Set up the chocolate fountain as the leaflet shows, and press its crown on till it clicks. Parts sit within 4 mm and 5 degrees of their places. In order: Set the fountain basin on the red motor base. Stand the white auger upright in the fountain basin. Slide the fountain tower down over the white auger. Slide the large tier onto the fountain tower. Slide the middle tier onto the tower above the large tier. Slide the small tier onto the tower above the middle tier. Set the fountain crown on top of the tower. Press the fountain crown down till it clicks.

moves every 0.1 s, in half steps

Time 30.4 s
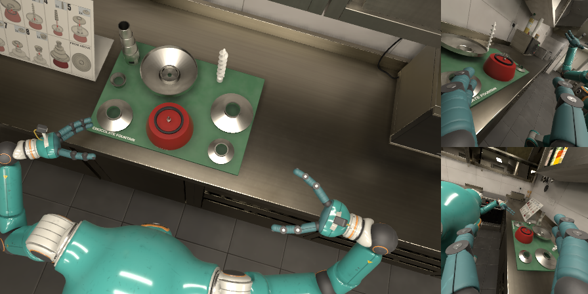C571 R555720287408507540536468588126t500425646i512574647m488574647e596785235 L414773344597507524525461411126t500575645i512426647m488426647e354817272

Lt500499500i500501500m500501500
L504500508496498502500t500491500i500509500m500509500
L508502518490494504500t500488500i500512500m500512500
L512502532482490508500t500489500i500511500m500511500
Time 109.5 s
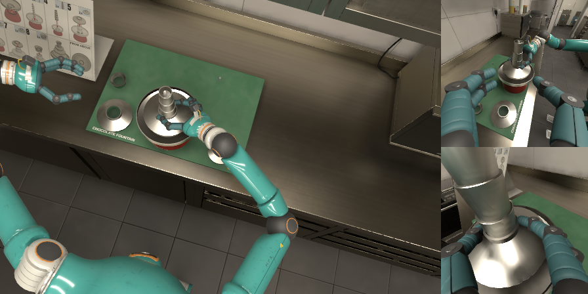C571 R481767370438541567576511565079t500442645i512512648m488564647e562772278 L414728368594535505506500400061t500540645i512461647m488462647e349761313

R500500500
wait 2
Rt500507501i500493498m500496501
Rt500499500i500499500m500499500
Rt500498500i500501500m500502500
Rt500497500i500503500m500503500
Rt500497499i500504499m500504500
Rt500495500i500512499m500507500
Rt500490500i500526499m500507500
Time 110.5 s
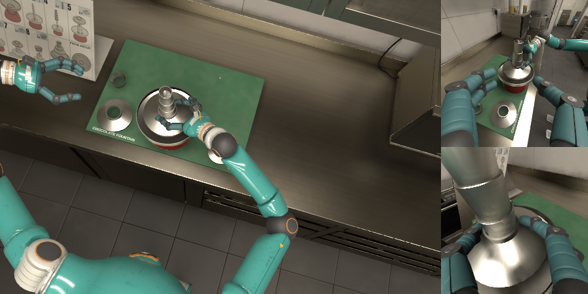C571 R481767370437541567576511565089t500437645i512517647m488569647e562772278 L414728368594535505506500400061t500540645i512461647m488462647e349761313

Rt500490501i500536499
Rt500495500i500537499
Rt500502500i500530499
Rt500504500
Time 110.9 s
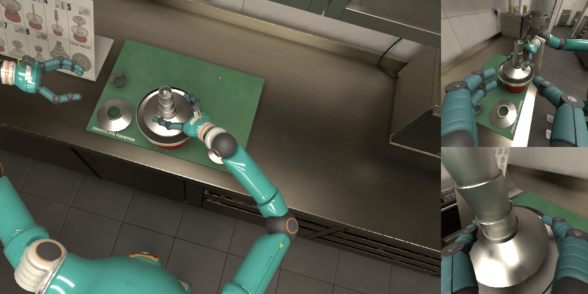C571 R481767370437541567576511565120t500429645i512558647m488574647e562772278 L414728368594535505506500400061t500540645i512461647m488462647e349761313

Rt500503500
Rt500502500
Rm500499500
Rm500497500
Rm500495500
Rm500494500
R506494494m500495500 L502510502t500508500i500492500m500491500
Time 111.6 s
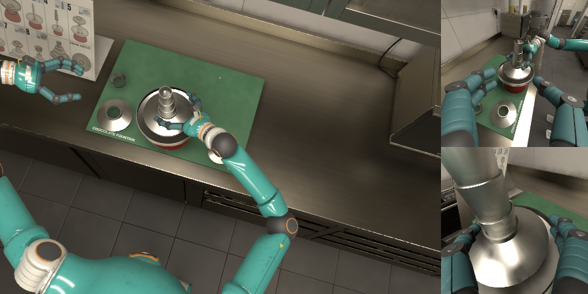C571 R481767370437541567576511565117t500433645i512566647m488569647e562772278 L414728368594535505506500400061t500540645i512461647m488462647e349761313

R516484484 L502528506498498502500t500517500i500483500m500483500
R522474476t500498500i500503500m500501500 L506552512496494506500t500519500i500482500m500481500
R526470474 L508572516496492508500t500513500
R530466468502496500500t500498500 L510586518496490508500
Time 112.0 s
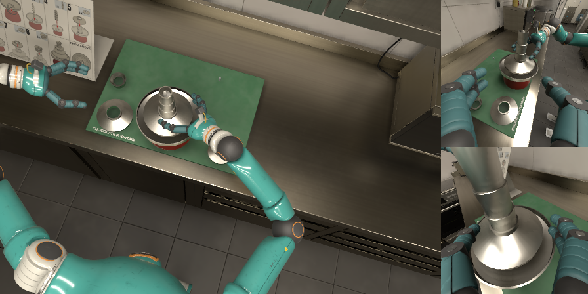C571 R486762366438541567576511564119t500431645i512568647m488568647e566770275 L415739371592538508509498400097t500558646i512444647m488444647e348765311

R541458463504494500500 L510590520496490510500
R553452457504492500500 L510594520496490510500
R561446453506490498500 L512594520496490510500
R567444451506488498500 L512594520494490510500i500499500
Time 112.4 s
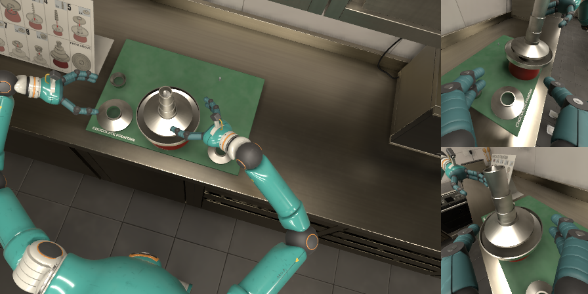C571 R496752356434538565572508569121t500431645i512569647m488568647e576766267 L417760376588545514517496402100t500559646i512442647m488442647e347774308

R571444451506488498500 L512594520494490510500
R571446451506488500500e533492456 L512592520496490510500
R571444451506488500500 L510588520496492510500
R569448455506490498500 L508572516496492508500
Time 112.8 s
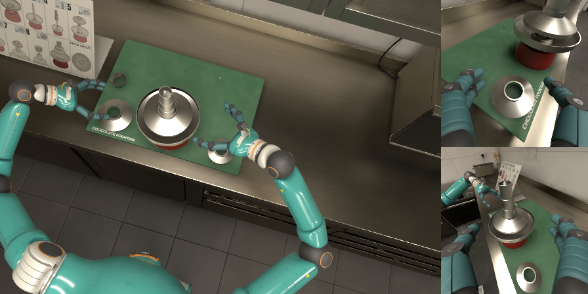C571 R512739345429536560565504576121t500431645i512569647m488568647e583763257 L420780381584552518525493403101t500559646i512442647m488442647e348780306

R567448455506490498500 L506552512496494506500
R557458461504490500500 L504530506
R540468473504492500500 L502512502500498502500
R522482486
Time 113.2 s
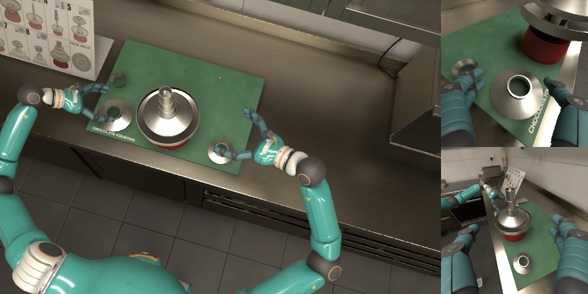C571 R524730336425534557560500580121t500431645i512569647m488568647e587760250 L420788383581555519528492404101t500559646i512442647m488442647e349783306

R508494494
hold
hold
hold
hold
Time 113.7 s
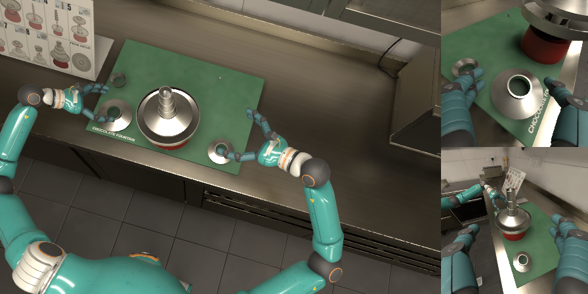C571 R525729335425534556560500580121t500431645i512569647m488568647e587760250 L420788383581555519528492404101t500559646i512442647m488442647e349782306

L502516502
L506534504
L506544504
L504540504
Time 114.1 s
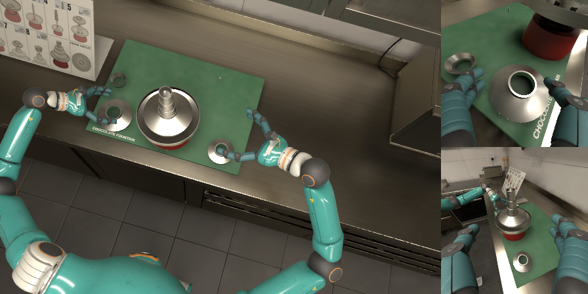C571 R525729335425534556560500580121t500431645i512569647m488568647e587760250 L421795383581555519528492404101t500559646i512442647m488442647e350785305

L502532502500500498500
L502524500
L500512500
hold
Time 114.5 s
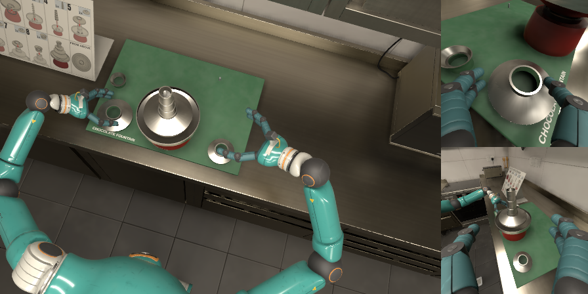C571 R525729335425534556560500580121t500431645i512569647m488568647e587760250 L422799384582554519528492404101t500559646i512442647m488442647e350788304

hold
Lt500495500i500504500m500504500
hold
Li500504500m500505500
Lt500498500i500504500m500505500
Lt500498500i500504500m500505500
Li500504500m500505500
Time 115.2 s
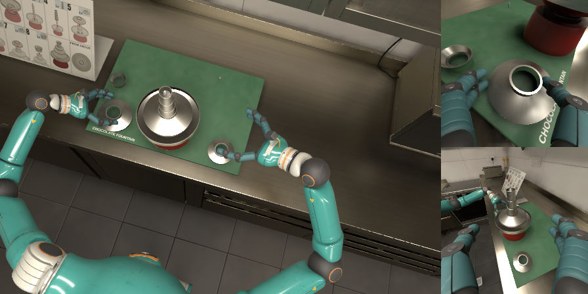C571 R525729335425534556560500580121t500431645i512569647m488568647e587760250 L421799384582554519528492404089t500554645i512448647m488447646e350788304

Lt500497500i500504500m500501500
Lt500497500i500504500
Lt500496500i500504500
Lt500496500i500505500
Lt500501500i500505500
Li500505500
Li500505500
Li500505500
Li500505500
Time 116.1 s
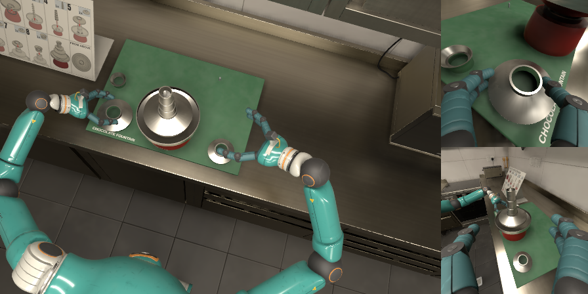C571 R525729335425534556560500580121t500431645i512569647m488568647e587760250 L421799384582554519528492404083t500554645i512460647m488447646e350788304

Li500505500
Li500505500
Li500505500
Li500505500
Li500505500
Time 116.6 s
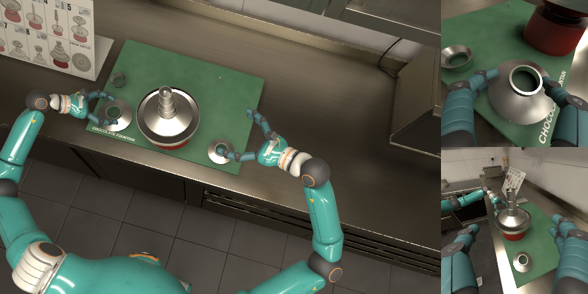C571 R525729335425534556560500580121t500431645i512569647m488568647e587760250 L421799384582554519528492404080t500554645i512466647m488447646e350788304

Li500505500
Li500505500
Li500505500
Li500506500
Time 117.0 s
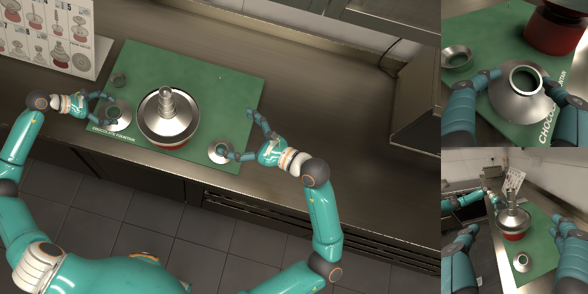C571 R525729335425534556560500580121t500431645i512569647m488568647e587760250 L421799384582554519528492404078t500554645i512472647m488447646e350788304

Li500506500
Li500506500
Li500506500
Li500506500
